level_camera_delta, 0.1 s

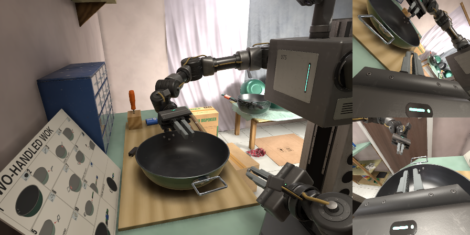R 24 306 631, 45 28 -85, -88 0 -47, 12. L 180 343 460, -37 18 91, 71 -57 41, 7. Base. Camera 475, -2 36 93, 100 5 0

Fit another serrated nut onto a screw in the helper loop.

R511526469500500500500 L491520482502502520493
